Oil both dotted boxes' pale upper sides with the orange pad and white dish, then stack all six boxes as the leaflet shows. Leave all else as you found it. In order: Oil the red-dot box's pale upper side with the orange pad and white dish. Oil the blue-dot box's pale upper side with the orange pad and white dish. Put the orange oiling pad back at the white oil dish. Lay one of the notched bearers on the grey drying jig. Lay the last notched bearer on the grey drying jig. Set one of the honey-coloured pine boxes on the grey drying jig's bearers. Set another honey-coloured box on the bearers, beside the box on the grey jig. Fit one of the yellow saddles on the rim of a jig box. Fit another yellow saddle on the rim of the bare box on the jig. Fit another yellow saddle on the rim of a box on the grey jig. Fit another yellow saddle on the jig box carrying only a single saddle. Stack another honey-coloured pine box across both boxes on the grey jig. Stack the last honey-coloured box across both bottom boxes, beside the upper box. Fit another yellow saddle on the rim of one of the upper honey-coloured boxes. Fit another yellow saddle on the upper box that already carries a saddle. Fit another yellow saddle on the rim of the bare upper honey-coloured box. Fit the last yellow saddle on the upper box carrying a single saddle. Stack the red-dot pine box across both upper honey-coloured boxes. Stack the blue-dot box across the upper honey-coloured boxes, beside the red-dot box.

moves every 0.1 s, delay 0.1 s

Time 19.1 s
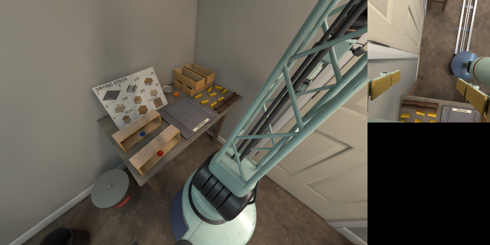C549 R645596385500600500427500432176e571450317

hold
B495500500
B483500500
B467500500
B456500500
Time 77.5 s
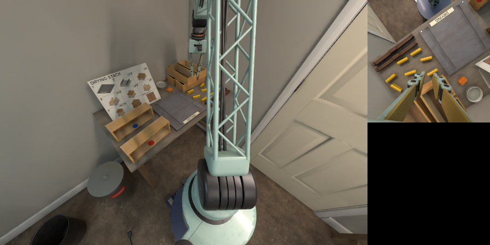C549 R524624484499600501400499503027e526478383

R549506490499519498500
R549509490499519498500
R550513490500519499500
R550519490500519499500
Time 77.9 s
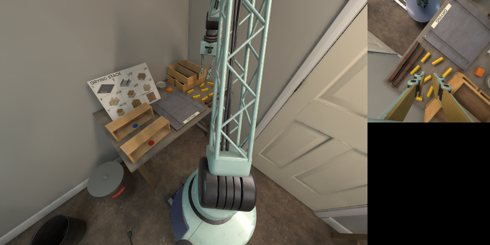C549 R545627480499600500405499531027e536477382

R547524490500519499500
R542533491500519498500
R536540492500518498500
R525543495500516498500
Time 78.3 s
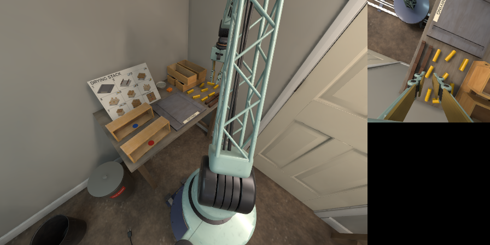C549 R566639475499600500419499559027e550482386

R515541497500513499500
R506532499500509499500
R502520499500505499500
R500508500
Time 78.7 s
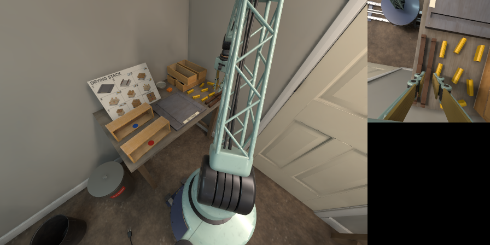C549 R572654474499600500431500572027e553488391

R500502500500501499500
R500501500
hold
hold
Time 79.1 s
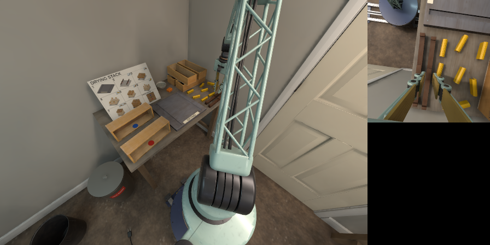C549 R572655474500600500432500573027e553488392

R500505499
R500512499
R500520500
R500524500
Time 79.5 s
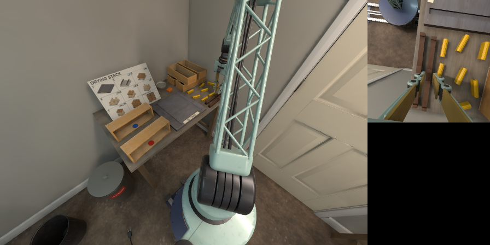C549 R572659474500600499432500573027e554491394

R500520500
R500513500
R500505500
hold
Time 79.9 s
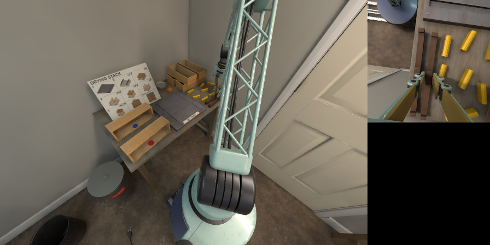C549 R572665474500600499432500573026e554494397

hold
R500502500501500500486
hold
hold
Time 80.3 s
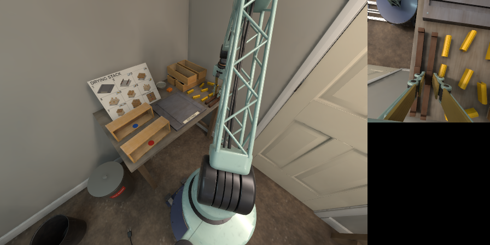C549 R572665474500600500432500573026e554494397

R500501500
hold
hold
R500501500500500500490
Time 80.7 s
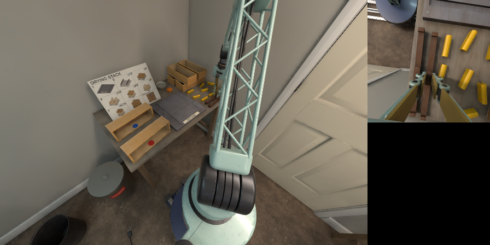C549 R572666474500600500432500573019e554494397

hold
hold
R500492500
R499482500500498501500
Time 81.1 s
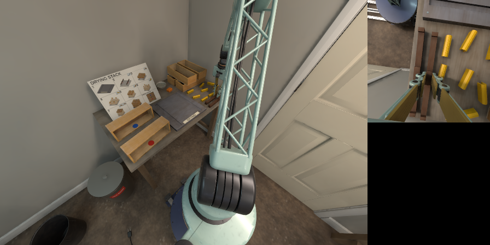C549 R572666474500600500432500573019e554494397

R497464499500492501500
R494452498499486502500
R488445496499482503500
R482449495499481504500
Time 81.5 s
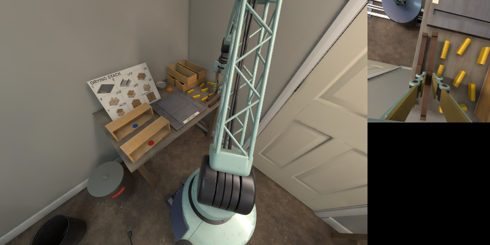C549 R571653473499600501424499565019e553487390

R475455493499481504500
R469459491499480503500
R464466489498480503500
R461472487498480504500
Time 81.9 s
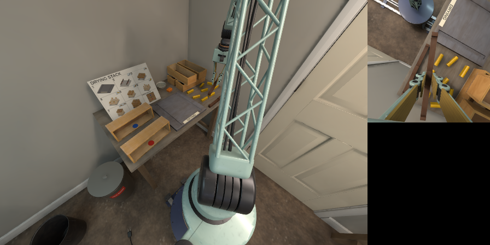C549 R559632470495600500408495538019e545474378

R459479487498481505500
R457483487499480505500
R456488486499480504500
R455491486499480504500
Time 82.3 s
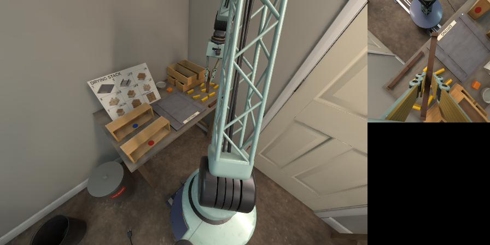C549 R542623465491600497401491511019e537469372

R455494486498481504500
R454498486498480505500
R455506486499480505500
R459515487499480505500
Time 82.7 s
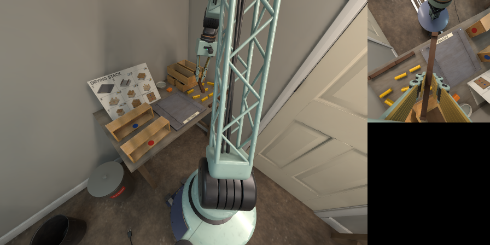C549 R524621459489599493402487483019e529468370

R467529489499481504500
R476542493499481504500
R484551495499481505500
R490554497500481505500
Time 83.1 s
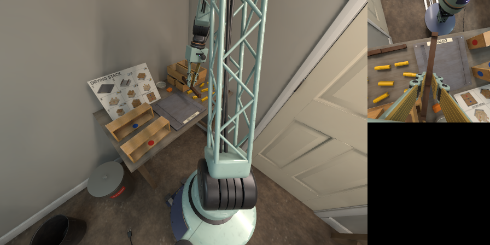C549 R511634455487598488412483456019e524474379

R495552498500483504500
R498546499501485503500
R499533500501490501500
R499520499501494501500
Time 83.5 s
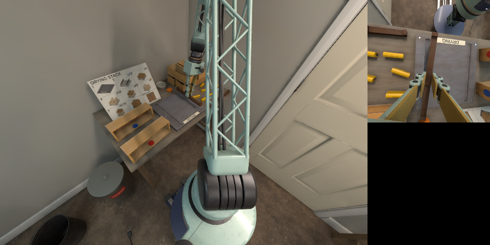C549 R509653455485597484424478438019e524483389

R500508499
R500503500
hold
hold
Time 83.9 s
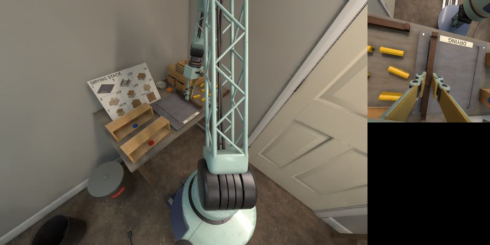C549 R509658455485597484428478434019e523486392

hold
hold
hold
R500503500
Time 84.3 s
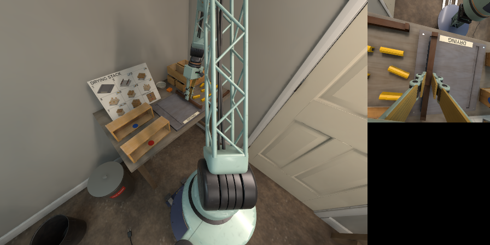C549 R509658455485598484428478434019e523486392

R500506500
R500507500
R500505500
R499503501
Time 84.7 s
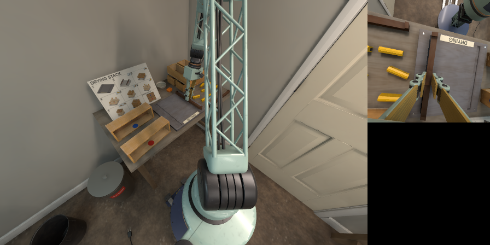C549 R509660455485597483428478434019e523487393

hold
R499501501501500501500
R500501500
R501501501502500501500
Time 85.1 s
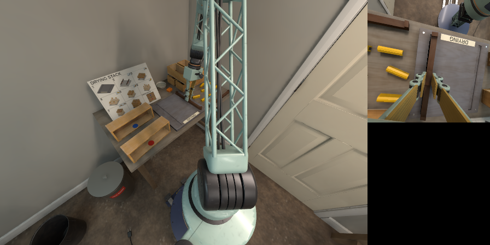C549 R508661455485597484428478434019e523487394

R502500501
R502500501501500499500
R500500500502500498500
R499500499505500494500
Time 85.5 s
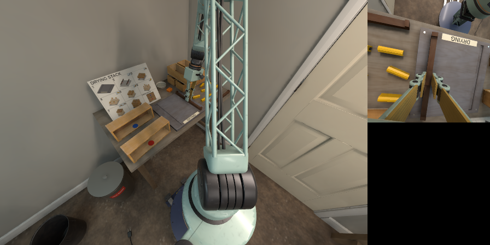C549 R509662455484598486428479434019e524487393

R498501497507500491500
R497502497508500491500
R497502498507500492500
R498501498505500495500
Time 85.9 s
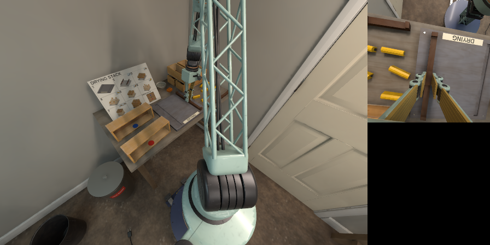C549 R508663454495600496427494432019e517482388

R499501499502500497500
hold
R499500500500500500500
R500501500
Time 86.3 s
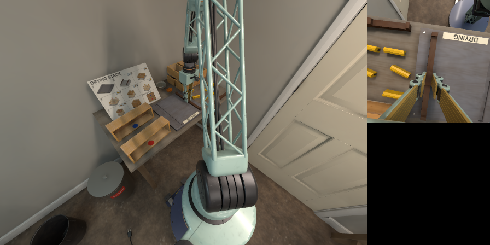C549 R508663454499600499427499432019e515481387

hold
hold
hold
R500501500500500500515
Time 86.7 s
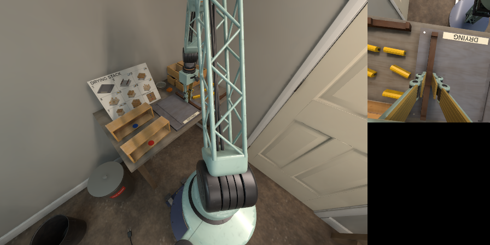C549 R507663454499600500427499432019e515481387

hold
hold
hold
hold
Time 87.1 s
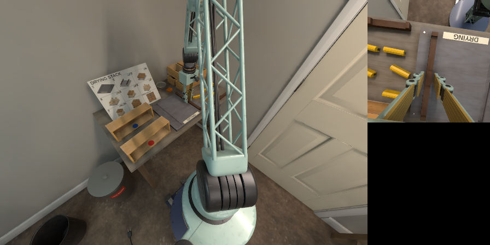C549 R507663454499600500427499432034e515481387

hold
hold
hold
R500492500
